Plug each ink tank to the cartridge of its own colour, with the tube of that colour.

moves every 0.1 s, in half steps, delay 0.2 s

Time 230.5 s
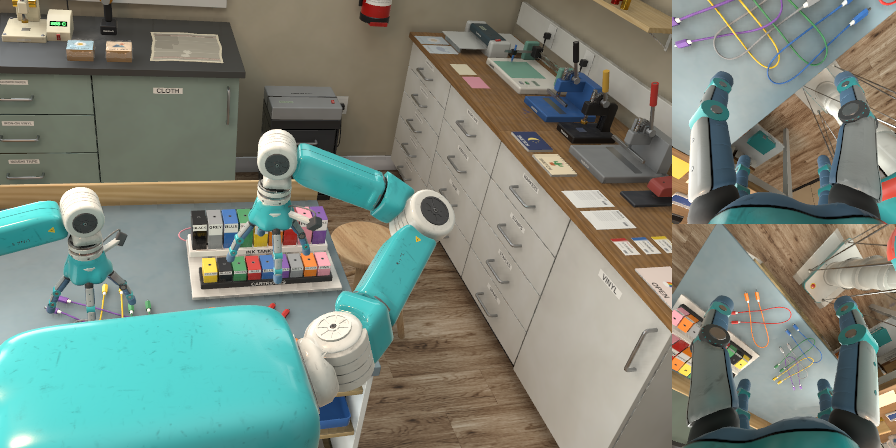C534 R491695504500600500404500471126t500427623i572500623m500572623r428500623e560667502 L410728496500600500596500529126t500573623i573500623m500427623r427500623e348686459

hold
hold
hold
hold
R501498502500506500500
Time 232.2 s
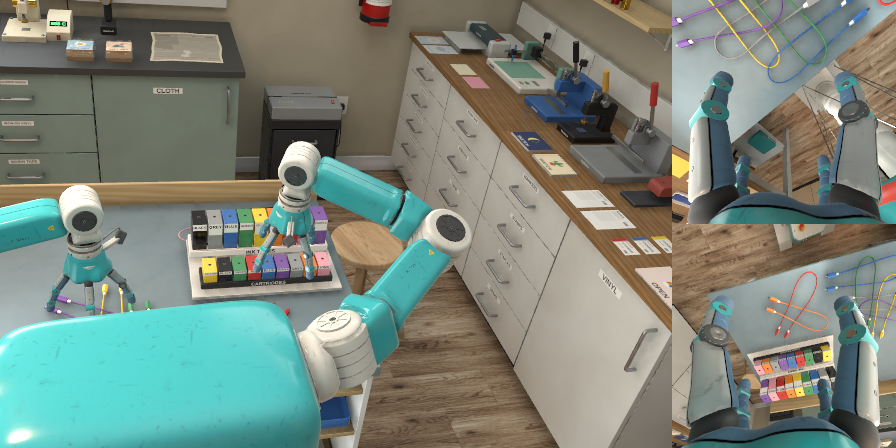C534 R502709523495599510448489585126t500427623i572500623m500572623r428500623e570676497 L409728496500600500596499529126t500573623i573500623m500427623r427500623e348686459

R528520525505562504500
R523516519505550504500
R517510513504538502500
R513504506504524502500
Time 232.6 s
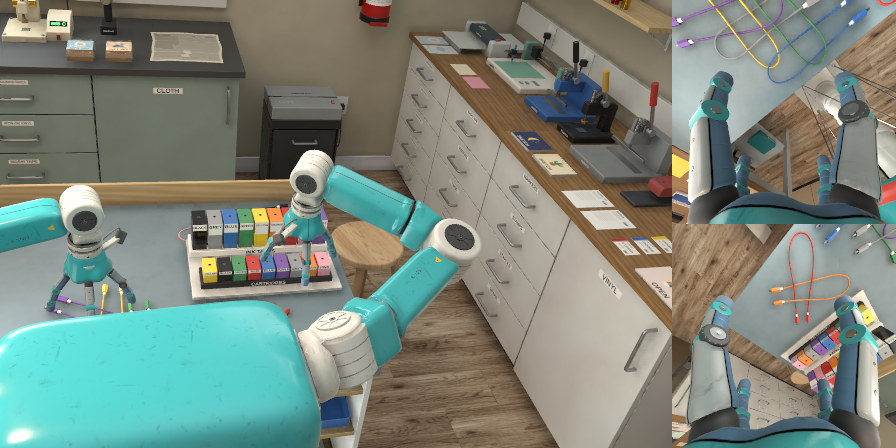C534 R508714528497599514489485598126t500427623i572500623m500572623r428500623e574678494 L409728496500600500596499529126t500573623i573500623m500427623r427500623e348686459

R506502503501510502500
hold
L500498500
hold
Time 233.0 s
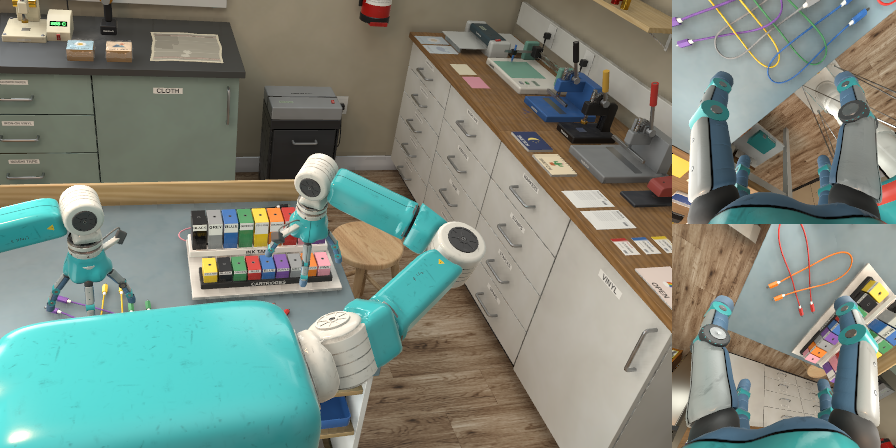C534 R509715529497599515497485599126t500427623i572500623m500572623r428500623e575678493 L409728496500600500596499529126t500573623i573500623m500427623r427500623e348686459

hold
hold
R501496497
R500494496
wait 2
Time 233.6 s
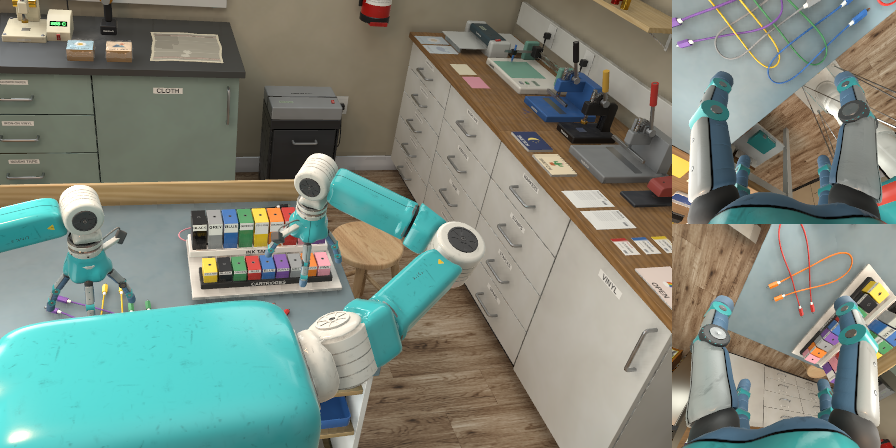C534 R509714529497599515496485599126t500427623i572500623m500572623r428500623e575678493 L409729496500600500596499529126t500573623i573500623m500427623r427500623e348686459

Rt500501500i499500500m500499500r501500500 L503498498503502501500t500499500i499500500m500501500r501500500
Rt500509500i491500500m500491500r509500500 L512498500511508503500t500491500i491500500m500509500r509500500
Rt500512500i488500500m500488500r512500500 L525500504522518506500t500488500i488500500m500512500r512500500
Rt500511500i489500500m500489500r511500500 L542504509536530507500t500489500i489500500m500511500r511500500
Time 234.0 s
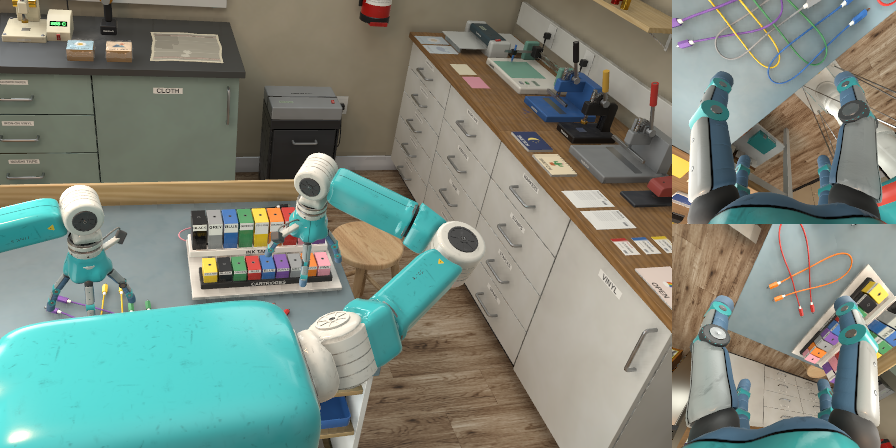C534 R509714529497599515496485599126t500430624i569500624m500569624r431500624e575678493 L410729496500600504596499527126t500570623i570500624m500430624r430500624e348685459

Rt500508499i490500499m500490499r510500499 L553506512548538507500t500492500i489500500m500511500r511500500
Rt500506500i489500500m500490500r510500500 L556508514555544503500t500494500i489500500m500511500r511500500
Rt500505500i489500500m500489500r511500500 L557508516556546498500t500495500i489500500m500511500r511500500
Rt500505500i488500500m500488500r512500500 L558510518556546493500t500495500i489500500m500511500r511500500
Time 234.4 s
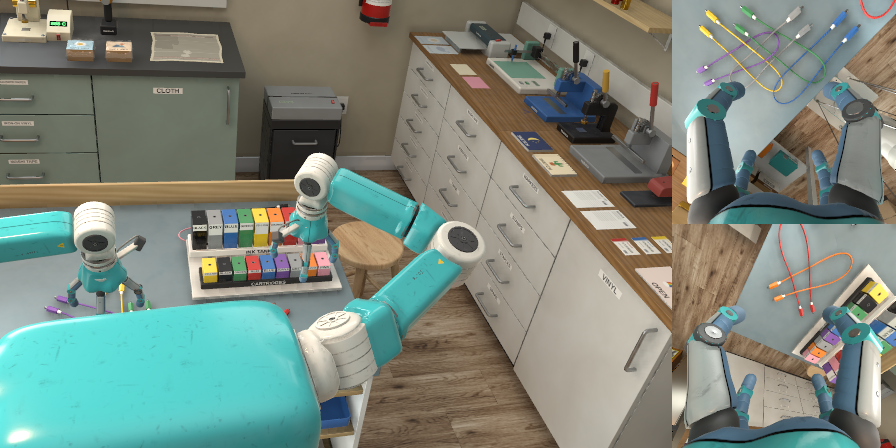C534 R509714529497599515496485599101t500442623i557500623m500557623r443500623e575678493 L419730499499595531600500505101t500558624i557500624m500443624r443500624e351686461

Rt500507500i489500500m500489500r511500500 L558510518556544489500t500494500i489500500m500511500r511500500
Rt500508500i489500500m500489500r511500500 L560510517556546485500t500492500i489500500m500511500r511500500
Rt500508500i488500500m500488500r512500500 L556508517552544482500t500491500i488500500m500512500r512500500
R501496497t500508500i488500500m500488500r512500500 L542506513540534482500t500491500i488500500m500512500r512500500
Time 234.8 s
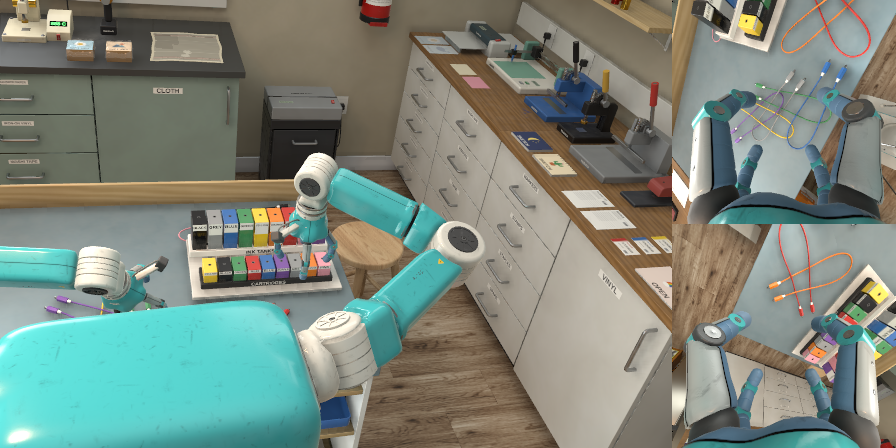C534 R509714529497599515496485599078t500451623i542500623m500542623r458500623e575678493 L435732504525570567594499466078t500550624i542500624m500458624r458500624e350694459

Rt500509500i487500500m500487500r513500500 L530504508528524484500t500491500i487500500m500513500r513500500
Rt500512500i494500500m500494500r506500500 L529502507523522487500t500488500i487500500m500513500r513500500e495586466
Rt500512500i495500500m500494500r506500500 L531500506520522486500t500487500i494500500m500506500r506500500e512650440
Rt500512500 L531502510524524482500t500487499i494500499m500506499r506500499e532676415
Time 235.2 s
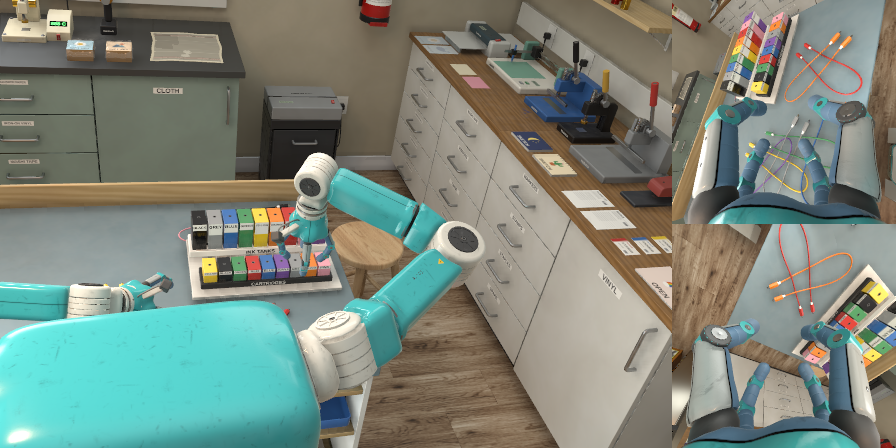C534 R509714529497599515496485599056t500460623i530500624m500530624r470500624e575678493 L442733507545550574585499448056t500540624i530500624m500470624r470500624e347709453

Rt500507497i486500495m500486495r514500495 L539506517533532472500t500495499i494500498m500506498r506500498e534640418
Rt500502500i499500500m500499500r501500500 L550510520540540466500t500487495i477500490m500523490r523500490e530584444
Rt500501500 L555512519538542462500t500495500i499500500m500501500r501500500e527540478
Rt500501501 L554510518534542458500t500498501e523502517
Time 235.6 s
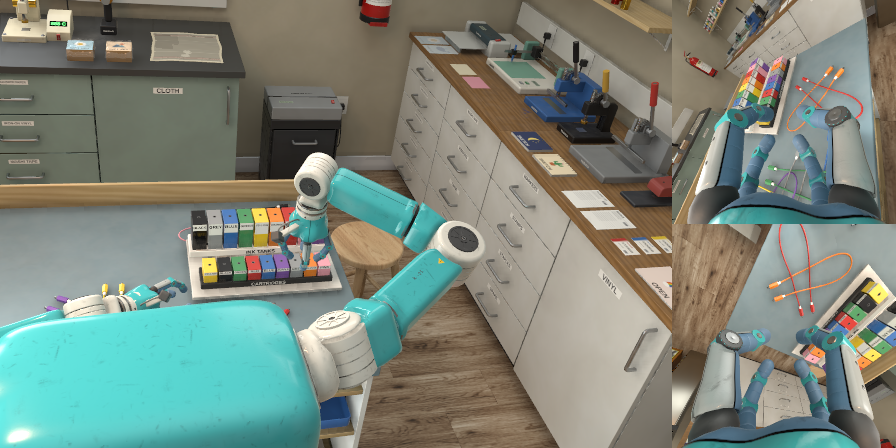C534 R509714529497599515496485599035t500473622i522500622m500521622r479500622e575678493 L451734510567526569572499431034t500527623i521500622m500479622r479500622e353737438

L549508518529538458500t500497499i498500499m500502499r502500499e523466553
Ri501500500m500501500r499500500 L543504519524534461500t500500501i505500502m500495502r495500502e534446573
L531502514517526470500t500501501e540452562
L520500507510518481500
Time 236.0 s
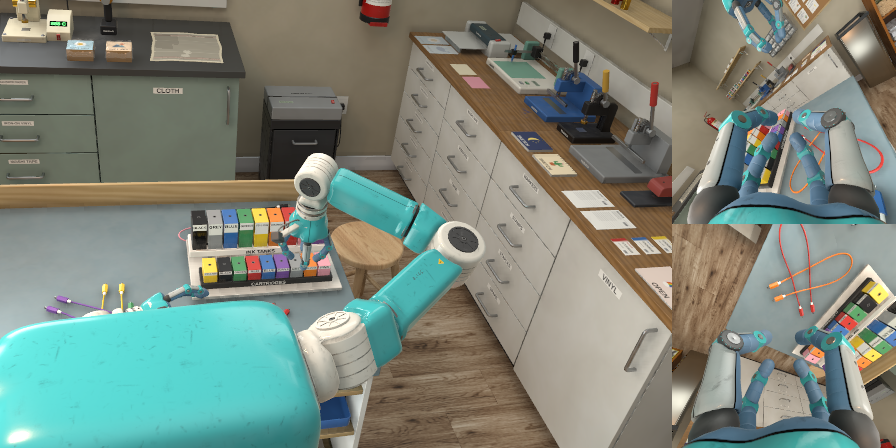C534 R509714529497599515496485599038t500474623i526500623m500525623r475500623e575678493 L462737514587488548548500412023t500520622i516500621m500484621r484500621e360732447

L510496501506508490500
hold
hold
hold
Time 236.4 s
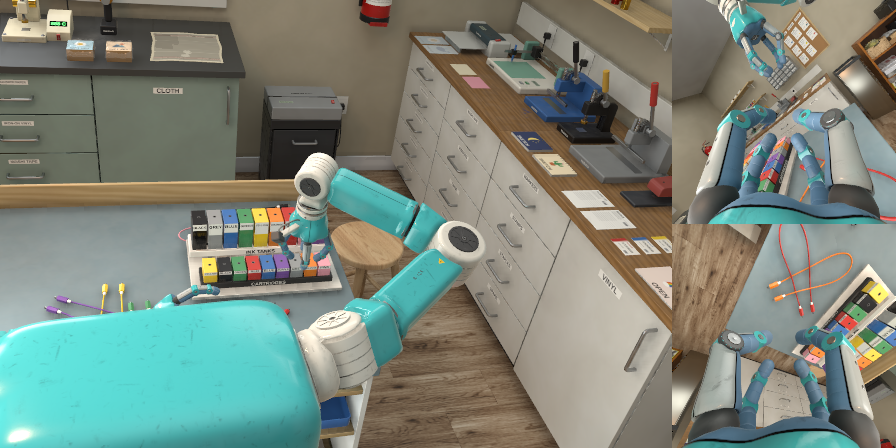C534 R509714529497599515496485599038t500474623i526500623m500526623r474500623e575678493 L466737515589474537538500408030t500522623i521500623m500479623r479500623e365729452

hold
hold
L501496497
hold
L499496498
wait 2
B500500502
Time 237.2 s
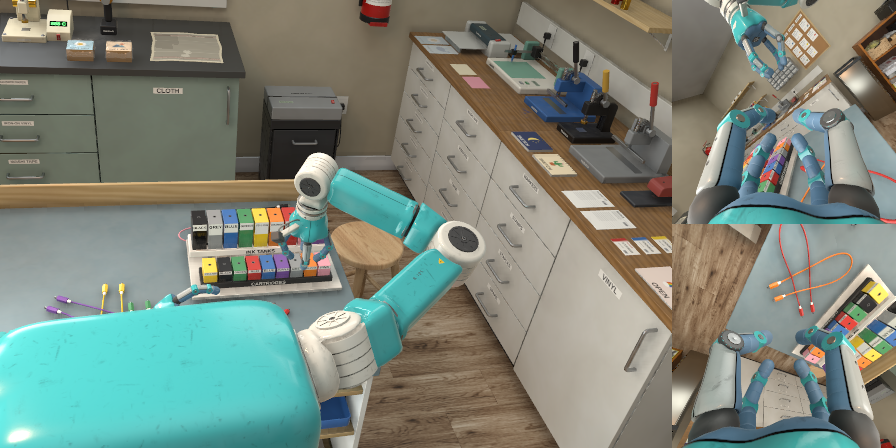C534 R509714529497599515496485599038t500474623i526500623m500526623r474500623e575678493 L466736515589474537538500408030t500522623i522500623m500478623r478500623e364729452

B499500506
B497500512
B496500519
B495501525
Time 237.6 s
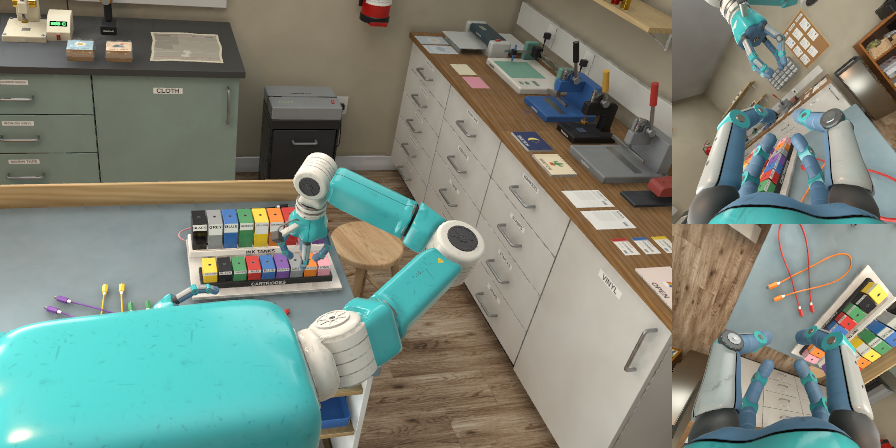C534 R507714530497599515495485599038t500474623i526500623m500526623r474500623e575678494 L465736515589474538540500408030t500522623i522500623m500478623r478500623e364729450

R499498498 B494501530
B493502536
L499498498 B492503542
B491504548
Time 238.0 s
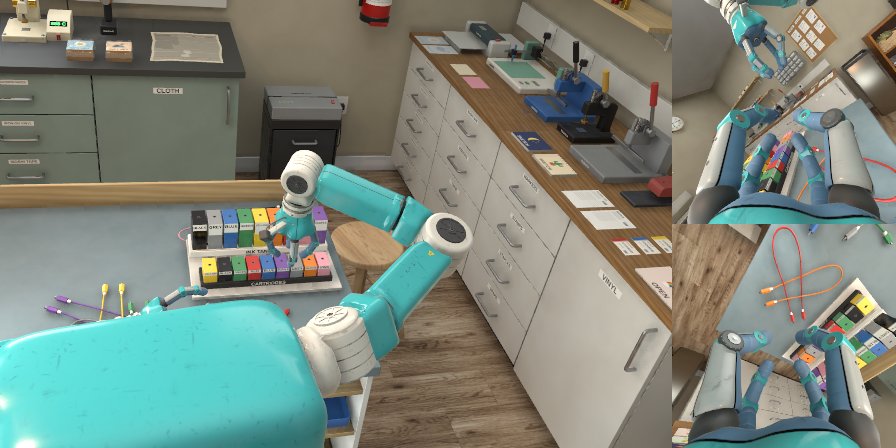C534 R497714531496599515486485598038t500474623i526500623m500526623r474500623e569678501 L457736512585474546548500412030t500522623i522500623m500478623r478500623e362729441

R499496498 B490506555
B489507562
R498498501 L498498501 B488508570
B487509577
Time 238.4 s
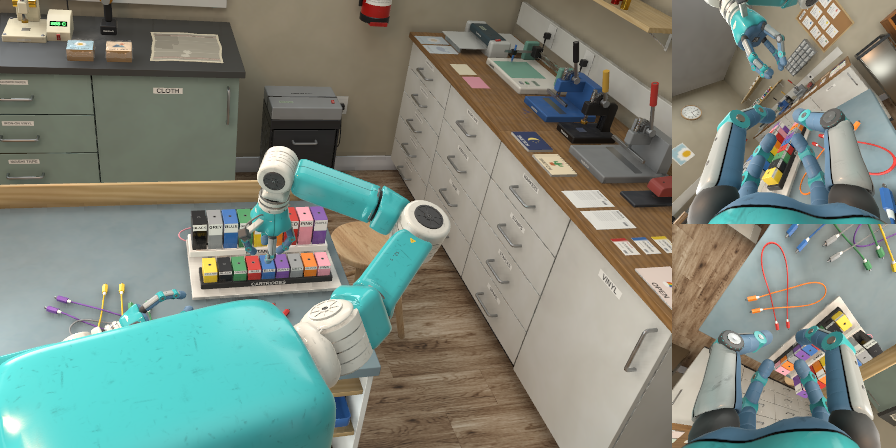C534 R485714531494599514475485595038t500474623i526500623m500526623r474500623e558678511 L447736508579474556558500418030t500522623i522500623m500478623r478500623e361729424

L499498498 B487511584
B487512592
R497498499 L497498499 B487514598
B486515604
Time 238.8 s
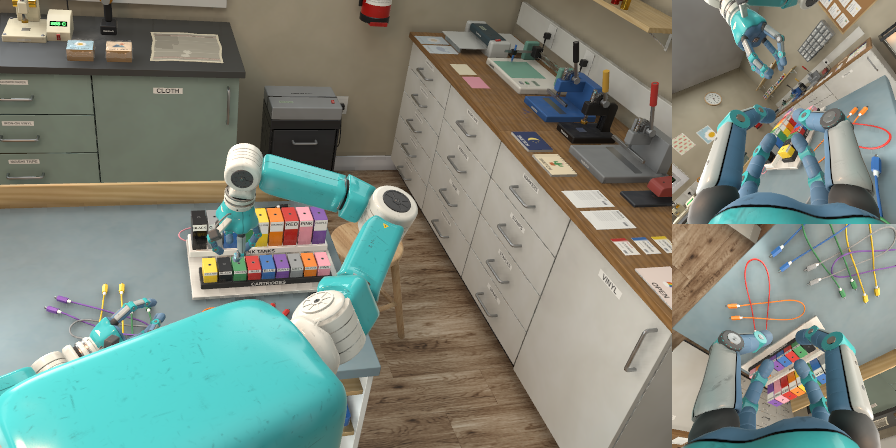C534 R467714528492599513459485590038t500474623i526500623m500526623r474500623e542678521 L433736499568474568571500429030t500522623i522500623m500478623r478500623e363729402

B486517608
R500498500 B487519610
R498498501500498500500 B487521611
L498498501 B485522614
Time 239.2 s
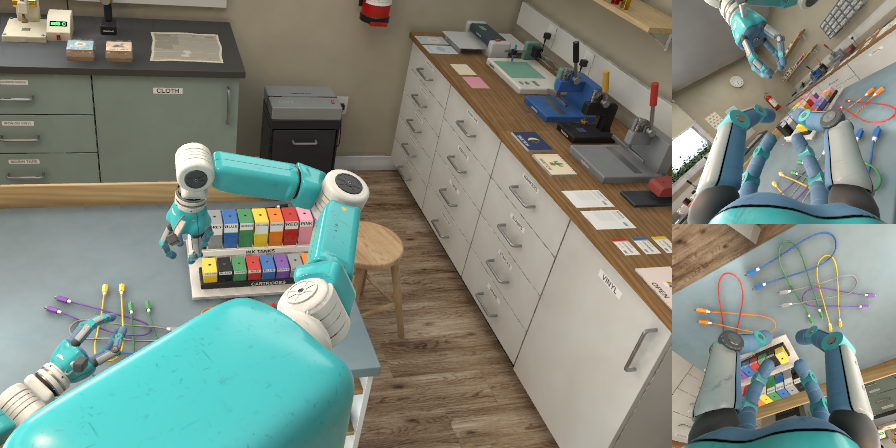C534 R442714521489599511439485578038t500474623i526500623m500526623r474500623e517678532 L416736485551474582585501448030t500522623i522500623m500478623r478500623e370729374

R502498499 B484524614
B484527613
B485529612
R497498499 B484531614
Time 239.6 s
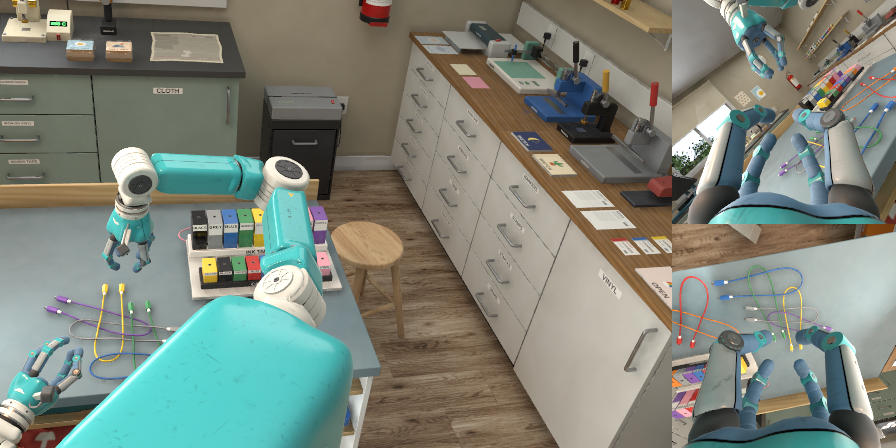C534 R418714508487599508421485560038t500474623i526500623m500526623r474500623e487678537 L401736466529474592596501470030t500522623i522500623m500478623r478500623e384729348

B484533614
L502498499 B484535612
B484538609
B483540607
